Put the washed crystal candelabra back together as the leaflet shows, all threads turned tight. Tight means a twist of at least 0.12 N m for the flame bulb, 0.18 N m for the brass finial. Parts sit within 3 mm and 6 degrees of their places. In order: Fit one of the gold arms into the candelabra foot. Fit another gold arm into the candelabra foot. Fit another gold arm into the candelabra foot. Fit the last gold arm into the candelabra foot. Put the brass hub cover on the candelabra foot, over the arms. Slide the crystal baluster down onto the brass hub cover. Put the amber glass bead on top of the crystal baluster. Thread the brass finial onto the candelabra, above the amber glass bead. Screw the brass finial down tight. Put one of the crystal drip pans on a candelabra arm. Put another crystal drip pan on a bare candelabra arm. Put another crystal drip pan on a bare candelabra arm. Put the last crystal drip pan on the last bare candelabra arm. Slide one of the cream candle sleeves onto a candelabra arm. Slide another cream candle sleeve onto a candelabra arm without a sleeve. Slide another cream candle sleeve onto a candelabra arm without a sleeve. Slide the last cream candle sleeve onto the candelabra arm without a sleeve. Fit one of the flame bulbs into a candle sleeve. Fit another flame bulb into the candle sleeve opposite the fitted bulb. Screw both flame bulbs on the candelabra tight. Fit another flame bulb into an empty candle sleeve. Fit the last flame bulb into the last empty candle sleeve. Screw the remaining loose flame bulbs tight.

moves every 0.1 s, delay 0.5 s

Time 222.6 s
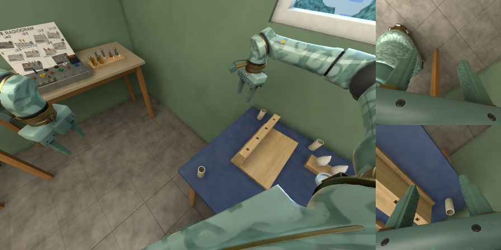C551 R563598376500600500470500595057e606539317 L406598313500600500521500598058e377539247 E478551

hold
R500500499
hold
hold
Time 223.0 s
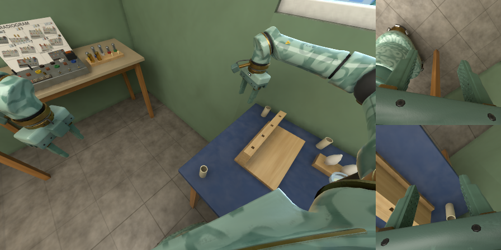C551 R565596373500600500470500595057e608540315 L407596310500600500521500598058e376539245 E478551

E491499
E468497
E435495
E401493
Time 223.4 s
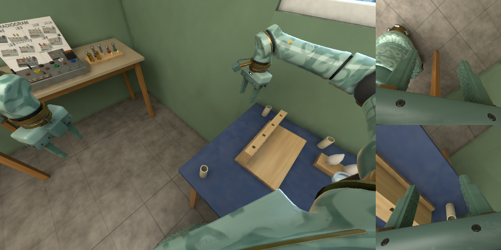C551 R565596373500600500470500595057e608542315 L407596310500600500521500598058e376541245 E478551

E375491
E363491
E364491
E382492
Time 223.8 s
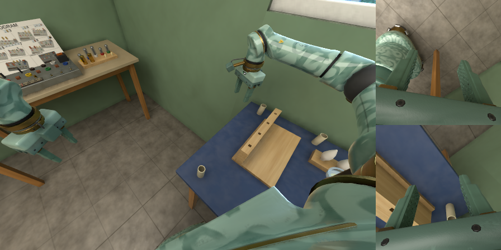C550 R555596377500600500463500593057e603542322 L402596303500600500515500599058e376541237 E475550

E412494
E449496
hold
hold
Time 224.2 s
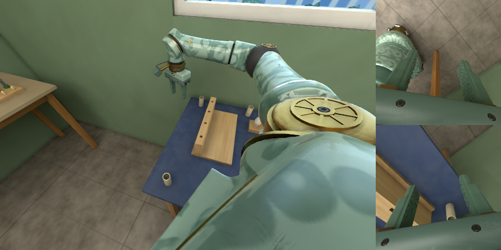C548 R479596384500600500423500563057e547543359 L381597245500600500465500594058e390541174 E445548

hold
hold
hold
hold
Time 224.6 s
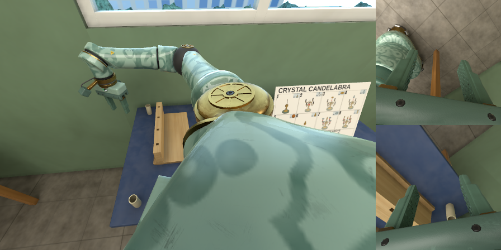C547 R427597366500600500405500532057e499543367 L385597201500600500434500575058e419542138 E425547

R503504508500505500500
R506509517500512500500
R509516528500520500500
R512522536500526501500
R513524541501529501500
R514525542501530500500
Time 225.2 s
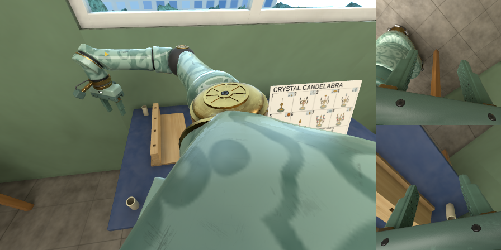C547 R425597365500600500405500530057e497543367 L385597199500600500433500574058e420542137 E424547

R513524541500529500500
R513524542500529500500
R513524542501529501500
R513523540501529501500
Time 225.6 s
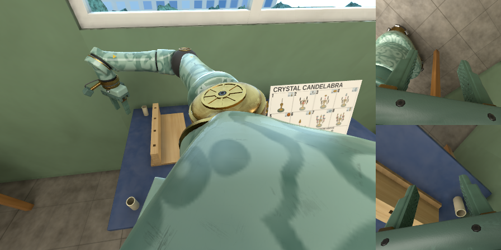C547 R428603375500600500416500554057e500546367 L385597199500600500433500574058e420542137 E424547

R510518531501522500500
R507511520501514500500
R503506511501508500500
R501503505501504500500
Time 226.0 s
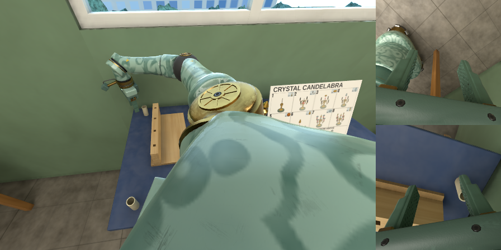C547 R433614393500600499446501584057e500549367 L385597199500600500433500574058e420542137 E424547

hold
hold
hold
R502507501
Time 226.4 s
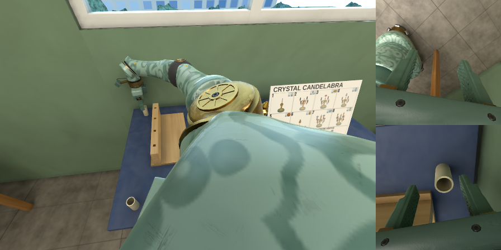C547 R438622406500600500476500597057e496553365 L385597199500600500433500574058e420542137 E424547

R503516501
R502520500
R501519500
R500511500
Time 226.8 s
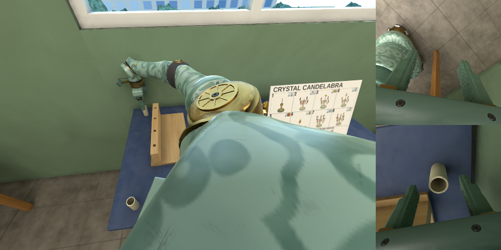C547 R438623407500600500479500598057e495554364 L385597199500600500433500574058e420542137 E424547

R500504500500500500460
R501500500500500500460
R501499500500500500460
R501499500500500500473
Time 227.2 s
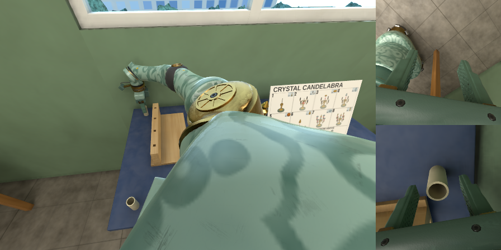C547 R439629408500600500479500598057e494556363 L385597199500600500433500574058e420542137 E424547

hold
hold
hold
hold
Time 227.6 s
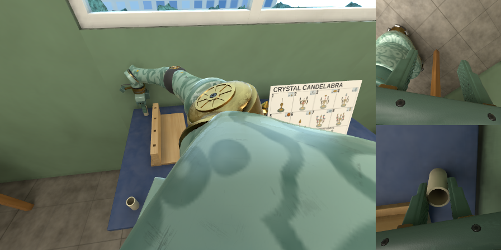C547 R439631408500600500479500598026e492558362 L385597199500600500433500574058e420542137 E424547

R500498499
R500489498500499500500
R500480493500497500500
R501476477500488501500
R502477459500478500500
R503478449499473500500
R502479446499472500500
R502479446499471499500
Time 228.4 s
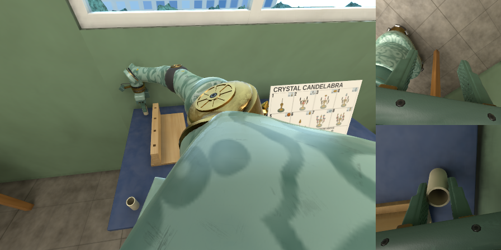C547 R439628407500600500478500598027e493557363 L385597199500600500433500574058e420542137 E424547

R502479446499471499500
R502478446499471499500
R502478446499472499500
R502478446499472499500
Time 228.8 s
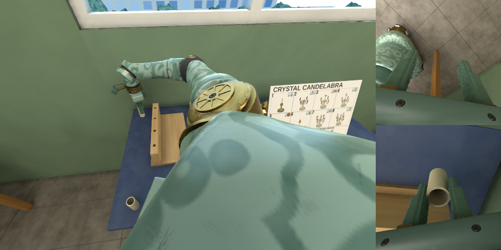C547 R439619391499600501450499586027e506551367 L385597199500600500433500574058e420542137 E424547

R502479447499471500500
R501478446499471500500
R501479449499473499500
R501483458499477499500e485497499
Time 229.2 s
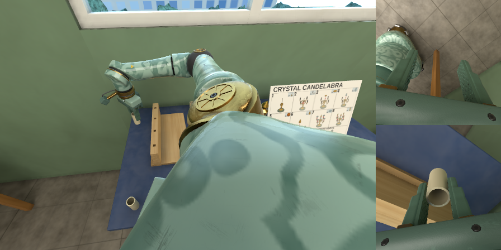C547 R440610368500600501419499558027e512547369 L385597199500600500433500574058e420542137 E424547

R500488470499483500500
R500493484499491500500
hold
R500499499
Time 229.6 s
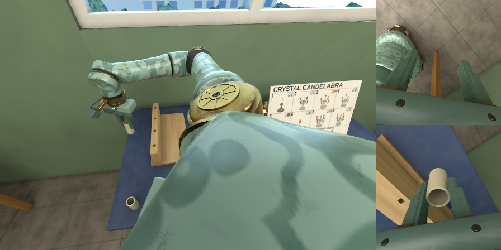C547 R441601346499600501402499521027e511545369 L385597199500600500433500574058e420542137 E424547

hold
hold
hold
hold
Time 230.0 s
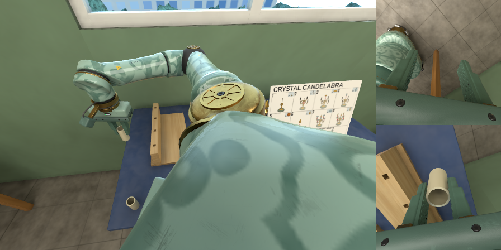C547 R441597335500600500400500501027e506544368 L385597199500600500433500574058e420542137 E424547

R499500500
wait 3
R501496499 L501496500
R501490499e501495499 L501489500e502492500
R501481500e502489498 L501481500500500501500e504484501
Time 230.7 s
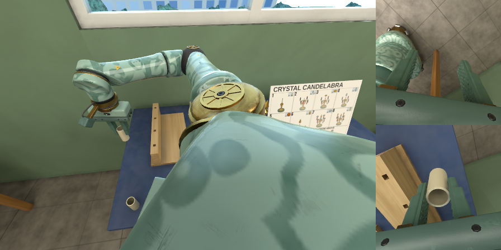C547 R441597335500600500400500501027e506544368 L385597199500600500433500574058e420542137 E424547

R501474500e502484497 L501474500e505477502
R501472500501500501500e501482497 L501472500e505475502
R500475500e501481497 L500474500e504476502
R500479500500500500500e500482497 L500479500e504479502
R500483500e500484497 L500483499e504481502
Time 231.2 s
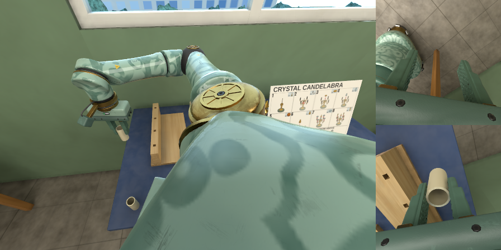C547 R441596335500600500400500501027e506544368 L385596199500600500433500574058e420541137 E424547

R500488500e500487497 L500489500e503485502
hold
R500500500500500500500
R500500500
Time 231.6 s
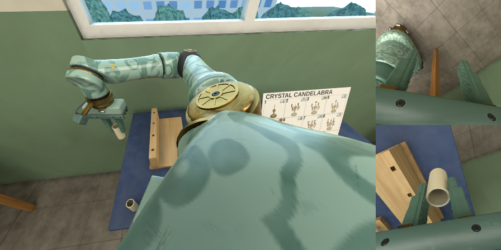C547 R437594336499600501400499501027e502547368 L381594200499600500433499574058e418541139 E424547

hold
hold
B498499499
B493496494
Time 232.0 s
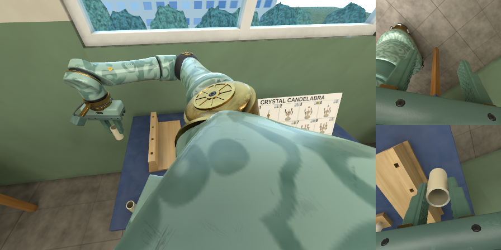C547 R434597337499600500400499501027e500549367 L379597201499600500433499574058e417542140 E424547

B484492487
L503498501500500500500 B475487479
B467483473
B460480467
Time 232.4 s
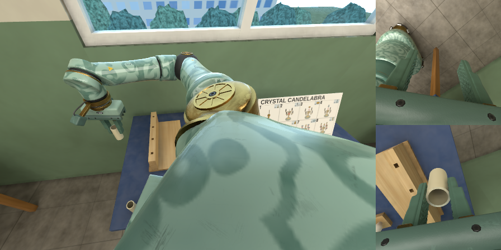C547 R435596337500600500400500501027e500548367 L379597201499600500433499574058e417542140 E424547

B455478463
B451475460
B450475459
B451476460
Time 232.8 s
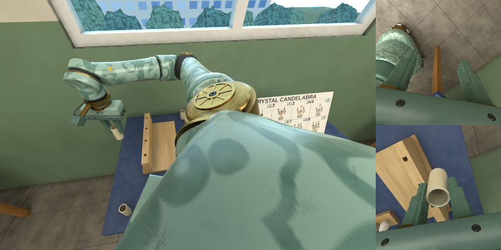C547 R435596337500600500400500501027e501548368 L379597201500600500433500574058e418542140 E424547

B453476462
B458478466
B463482470
B471486477
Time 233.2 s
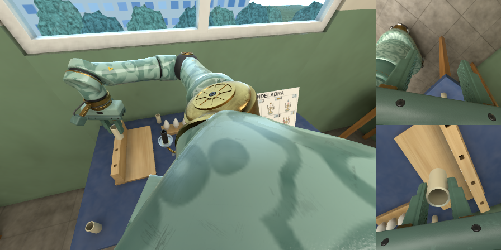C547 R435596337500600500400500501027e501548368 L379597201500600500433500574058e418542140 E424547

B480490484
B490494491
hold
R498500499500500499500
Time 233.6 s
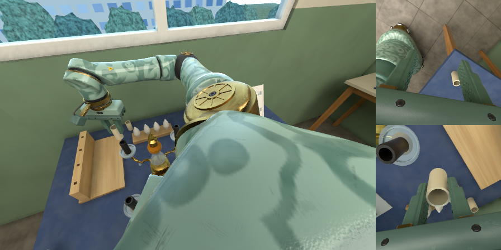C547 R435596337499600500400499501027e500548367 L379597201499600500433500574058e417542140 E424547

L499500499
hold
hold
hold
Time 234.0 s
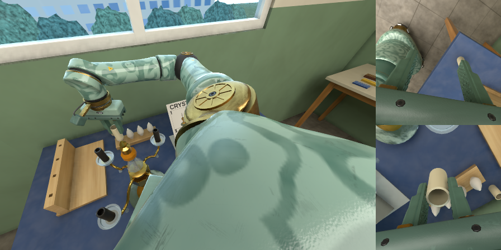C547 R435596337499600500400499501027e500548367 L379596201499600500433499574058e417542140 E424547

hold
hold
hold
R501491499500498500500 L501507508500501500500
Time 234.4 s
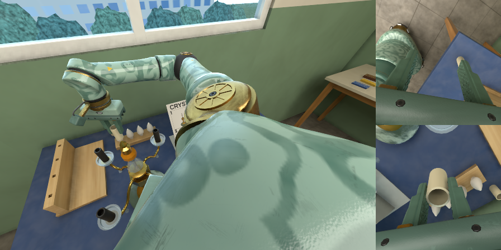C547 R435596337500600500400500501027e500548367 L379597201499600500433500574058e417542140 E424547

R500482496500497500500 L501516517500503500500
R498473488500494500500 L501527528500504500500
R496469477500492500500 L501534536500505500500
R494473467500491500500 L502538539500506500500
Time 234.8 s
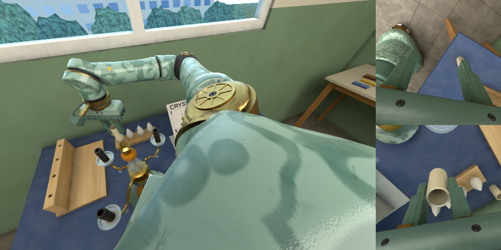C547 R435596337500600500400500501027e500548367 L379597201499600500433500574058e418542140 E424547

R493480459500491500500 L502539541500506500500
R493485455500491499500 L502539541501506501500
R494489458499492499500 L502539541501506501500
R496499471499493500500 L502539540501507501500
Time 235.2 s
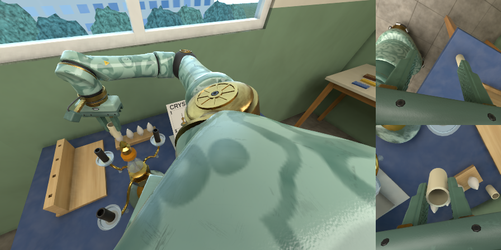C547 R434590334500600500400500496027e498546367 L379603207500600500435500576058e415545145 E424547

R498508486499495500500 L501538537500506501500
R500509495 L501532526500505501500
R500505498500499500500 L501525514
L500514504501502501500
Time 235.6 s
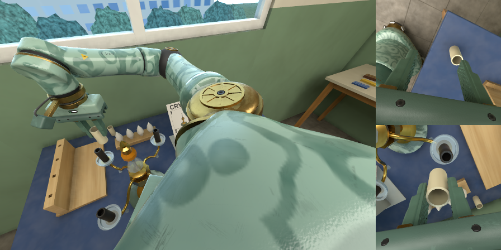C547 R432581318500600501401500483027e485544363 L380619224500600500442500581058e413554161 E424547

L501507501
L500502500
R501500500
hold
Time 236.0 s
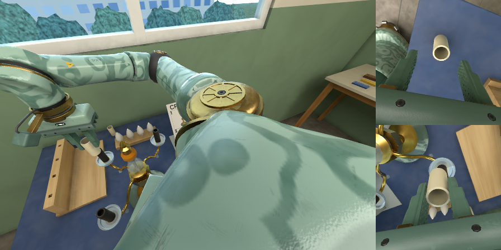C547 R430582310501600500403501476027e479545360 L380635238500600499449501586058e414563177 E424547

hold
hold
hold
hold
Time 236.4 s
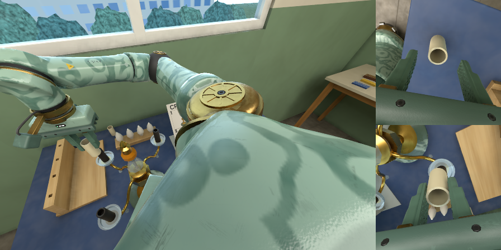C547 R430582310501600500403501475027e479545360 L380639240499600500451500587058e415565180 E424547

R501500500
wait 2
R501499500
hold
R500499501
R497501506
R495503511
R496504511
R497504507
R499503503
